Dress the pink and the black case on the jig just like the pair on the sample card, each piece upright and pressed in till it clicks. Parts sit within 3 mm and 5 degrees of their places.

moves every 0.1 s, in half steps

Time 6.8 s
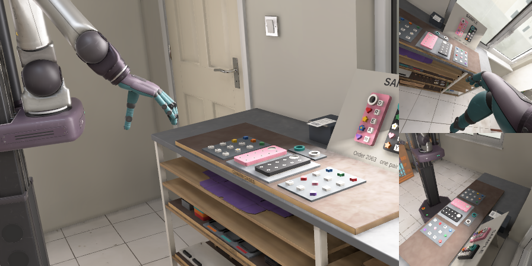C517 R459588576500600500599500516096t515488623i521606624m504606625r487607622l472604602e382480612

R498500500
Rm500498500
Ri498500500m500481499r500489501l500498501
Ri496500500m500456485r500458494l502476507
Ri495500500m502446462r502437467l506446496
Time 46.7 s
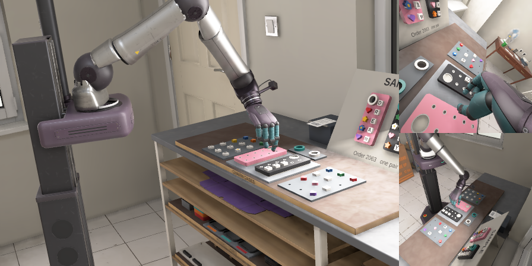C517 R541639657500600500546500411013t515527625i515566626m507544574r490540566l479539560e491521631

R463498615
R461498613500498500500
R461500613500498500500
R461502613
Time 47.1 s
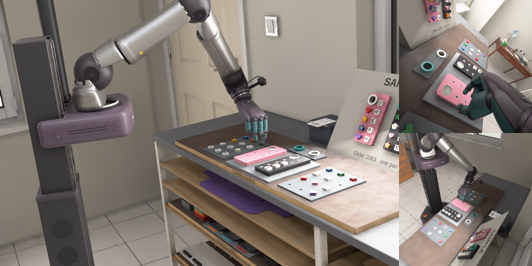C517 R535639677500600500547500412013t515527625i515566626m507544574r490540566l479539560e493523643

R464510609500496500500
R466522600
R473538574
R482546544500498500500
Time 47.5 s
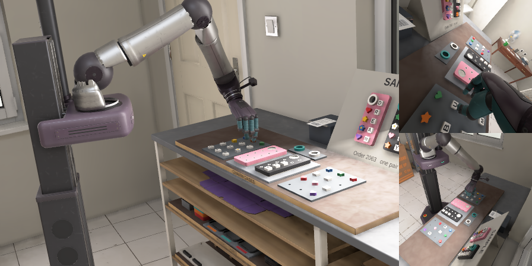C517 R529643694500600500548500412013t515527625i515566626m507544574r490540566l479539560e493529655

R491536518
hold
hold
hold
R500508498
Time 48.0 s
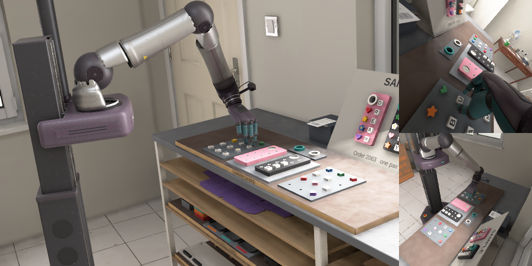C517 R529647695500600500549499413013t515527625i515566626m507544574r490540566l479539560e494533658

R500516498
R500518498
R500512498
hold
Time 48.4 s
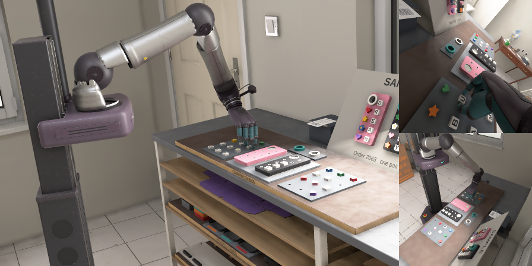C517 R529649695500600500549499413013t515527625i515566626m507544574r490540566l479539560e495535659

hold
Rt500506500i500494500
hold
Rt500507500i500494500
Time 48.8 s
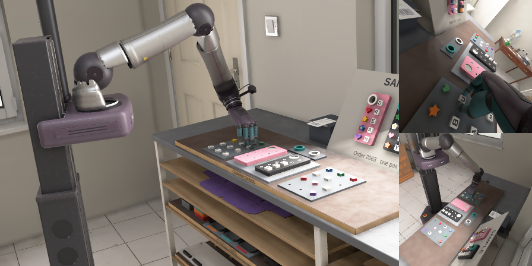C517 R529649696500600500549500413008t515530625i515562626m507544574r490540566l479539560e495535659

Rt501508499i501494500
Ri500498499
Rt501507498i501494498l500501499
Rt501512496i502490496m500500497r500500497l500500498
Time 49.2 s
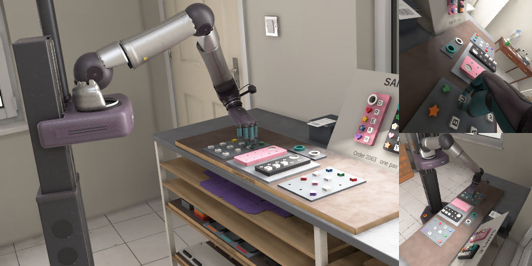C517 R529649696500600500549500413006t515532625i515561626m507544574r490540566l479539559e495535659

Ri502489497l501500497
Rm500500497r500500497l501500497
Rm500500497r500500497
Rm500500497r500500497l500500498
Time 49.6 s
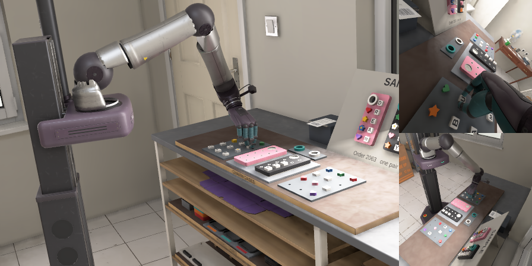C517 R529649696500600500549500413005t515532625i516560626m507544570r490540562l479539556e495535659

hold
Rm500500497r500501497l500501498
hold
R497498496m500500497r500501497l500501498
R497490496
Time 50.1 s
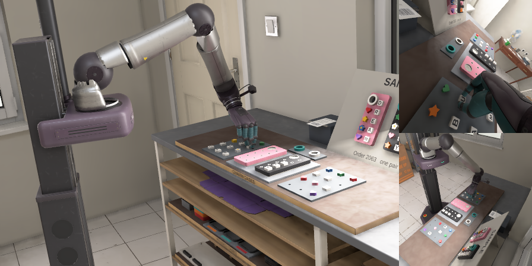C517 R529649696500600500549500413005t515532625i516560626m507544566r490540558l478540553e495535659

R501472494m500500497r500501498l500501498
R504450487
R514442465
R528448432m500501499r500502499l500501499
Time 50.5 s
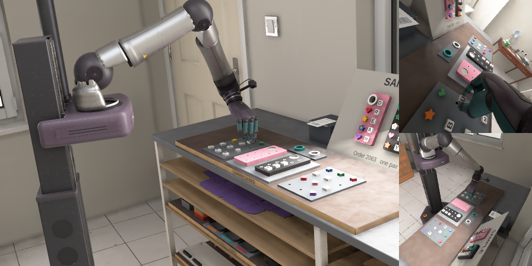C517 R530643694501600500549499413005t515532625i516560626m507544563r490541557l478541551e494530656

R543464404
R550480389
R551492384
R553498382
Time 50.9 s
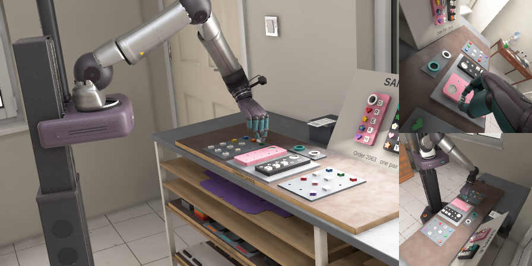C517 R538638676500600500549500413005t515532625i516560626m507545563r490543556l478542551e493524644

R552498380
R552498380
R553498382
R551500384
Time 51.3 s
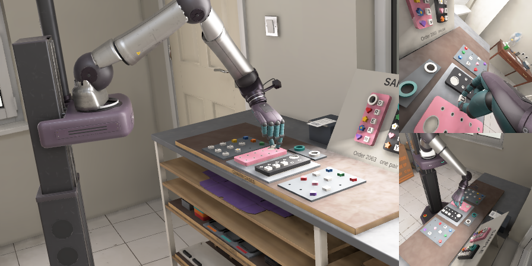C517 R548638656500600500549500413005t515532625i516560626m507545563r490543556l478542551e492523632

R545504396
R536514414
R526520442
R514522469e508526480
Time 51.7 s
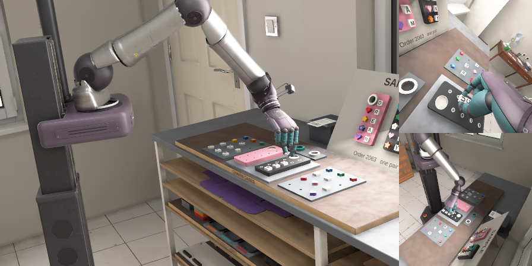C517 R555640640500600500549500413005t515532625i516560626m507545563r490543556l478542551e492525624

R508518486e508522490
Rt502511497
hold
hold
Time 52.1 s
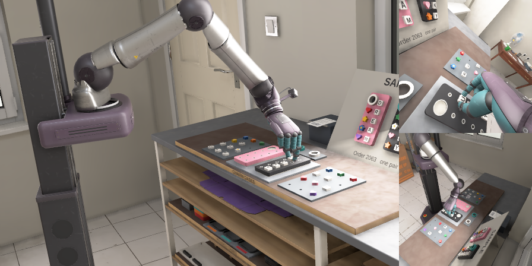C517 R556643638500600500549500413005t515532625i516560626m507545563r490543556l478542551e493527623

hold
R498502502500502500500
R498506502500504500500
R500508502
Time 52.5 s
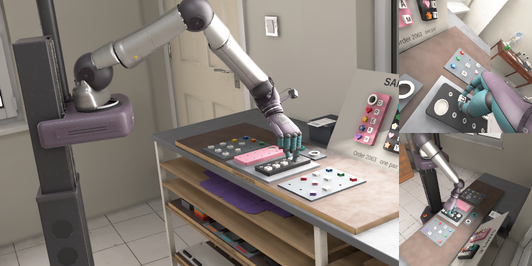C517 R556644639500600500548500412006t515532625i516560626m507545563r490543556l478542551e493528623

R500508500
hold
hold
hold
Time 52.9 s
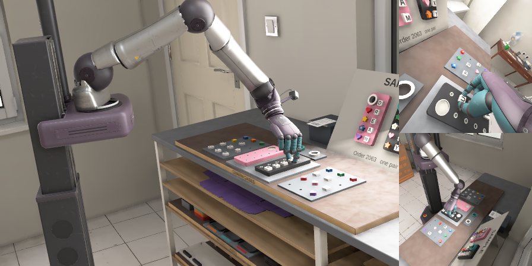C517 R557645639500600500547500412006t515532625i516560626m507545563r490543556l478542551e494529624

Rt502508498i501492497
Rt500503499i500497499
Rt500499500i500501500
Rt500497500i500503500
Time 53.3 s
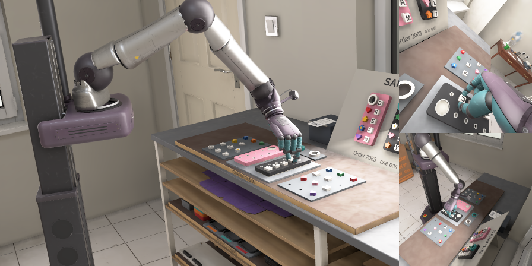C517 R557645639500600500547500412008t515530625i516562626m507545563r490543556l478542551e494529624

Rt500495500i500505500
Rt500495500i499506500m500498503r500498504l501498503
Rt500498500i499504500m500499503r500499504l500499503
Ri500501500m499499509r500498507l501498506
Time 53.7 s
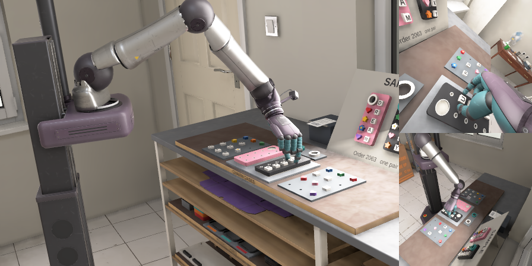C517 R557645639500600500547500412014t515526625i515567626m507544566r490542559l478541553e494529624

Rl500499503
Rt500501500r499500503l501498503
Rm500500502r500500502l501499503
Rm500500502r500500502
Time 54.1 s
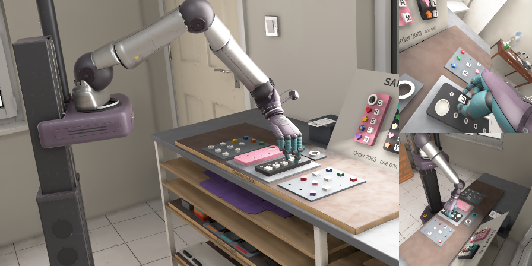C517 R557645639500600500547500412013t515527625i516567626m506543573r490541564l479539558e494529624

R498496500r500500502
R498484500
R496472501
R492470510
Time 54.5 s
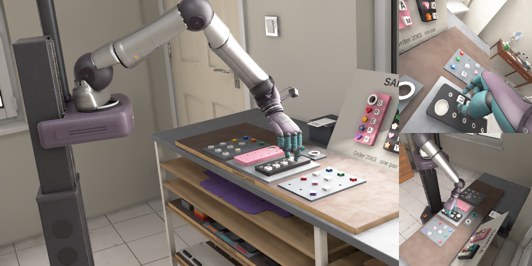C517 R557642639500600500547499412013t515527625i516567626m506543574r490541566l479539559e493527623

R487478519
R487490519
hold
R496498503
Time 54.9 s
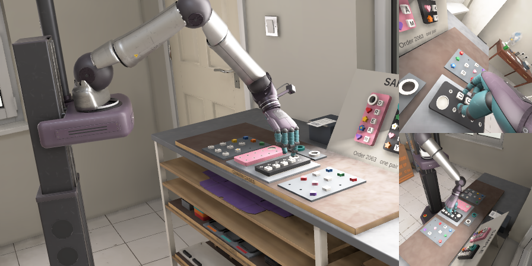C517 R555640642500600500547499412013t515527625i516567626m506543574r490541566l479539559e492525624

hold
hold
R493502505
R489506508
R489510508
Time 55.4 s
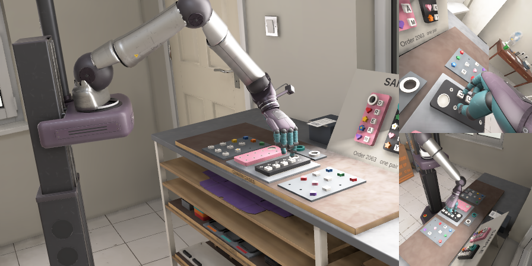C517 R554641643500600500547500412013t515527625i516567626m506543574r490541566l479539559e493525625

R493512503
R496514501
R498516500
R498518500
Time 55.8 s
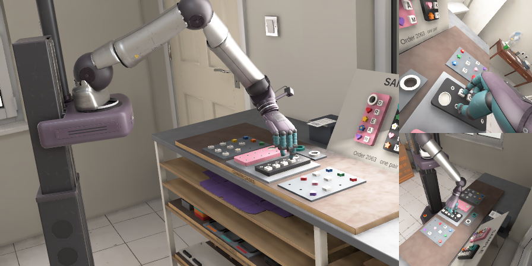C517 R554642643501600499547499412012t515527625i515566626m506543574r490541566l479539559e493526626

R498522500
R496522501502500502500
Ri499500500
hold
Ri500501500
Ri500502501
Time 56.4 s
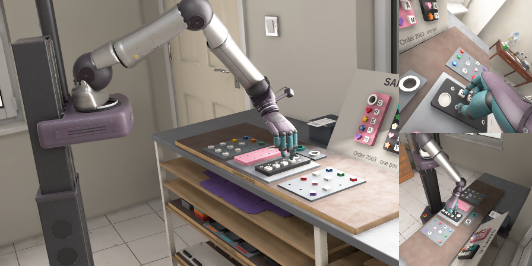C517 R554643642502600499547498412012t515527625i515565624m506543574r490541566l479539559e494527626

R494516503
R494502503
R493488505i500503501
R481476516
R463468531
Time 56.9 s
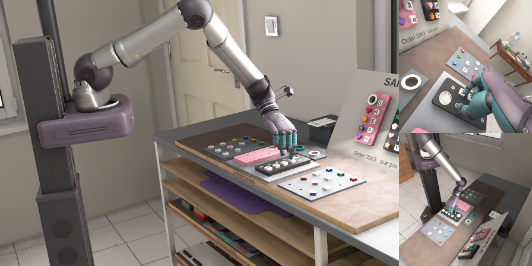C517 R553642644500600500547499412013t515527625i515568626m506543574r490541566l479539559e493526626

R439472554i500499500
R422484572
R414494582
R411498586
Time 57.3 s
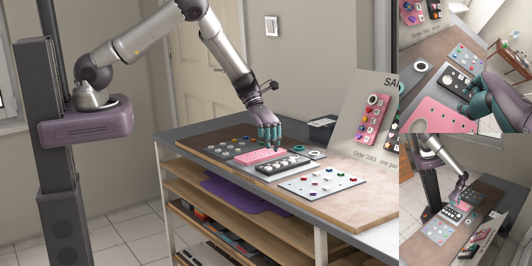C517 R541638655500600500547500412013t515527625i515567626m506543574r490541566l479539559e491520631

R409500587500498500500
R407500587
R407500587
R409498587
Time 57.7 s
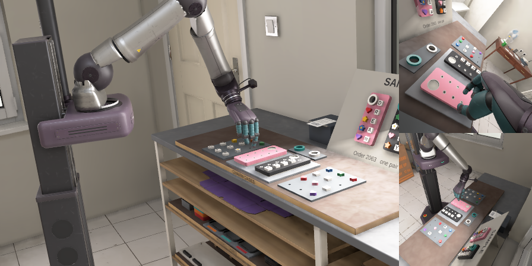C517 R525638670501600500548500412013t515527625i515567626m506543574r490541566l479539559e490519641

R409500587
R410502584
R410510584500498502500
R417520577
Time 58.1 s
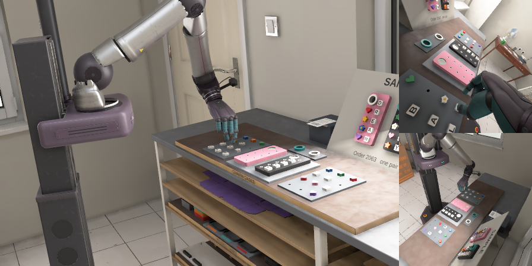C517 R510639686501600500548500412013t515527625i515567626m506543574r490541566l479539559e490520652

R438536557
R460546534e514548542
R482538514
R493520503
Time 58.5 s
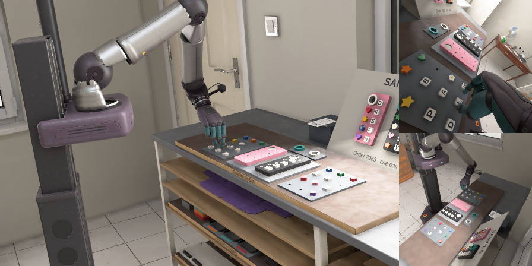C517 R501646694500600500548500413013t515527625i515567626m506543574r490541566l479539559e491527660

hold
R498500498
hold
hold
R498508498
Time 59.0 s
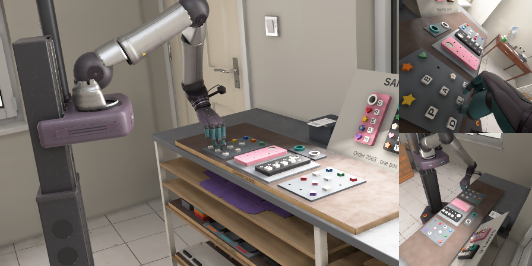C517 R501647694500600500549500413013t515527625i515567626m506543574r490541566l479539559e492528661

R496518501
R496520501
R498514500
hold
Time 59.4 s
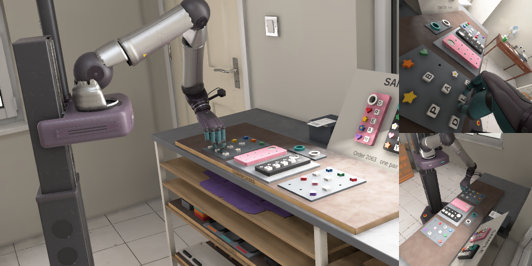C517 R501649694500600500549500413013t515527625i515567626m506543574r490541566l479539559e492530662

Ri500499500
Rt500506500i500494500
hold
Rt500507499i501493499
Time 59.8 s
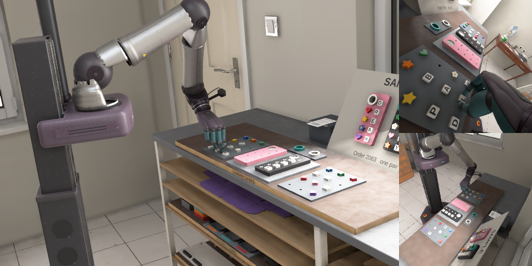C517 R501649694500600500549500413008t515531625i515565626m506543574r490541566l479539559e492530662

Rt500506499i501492499
Rt500501500i501493500
Rt500504499i500495499
Rt501509497i501492497m500500498r500500498l500501498
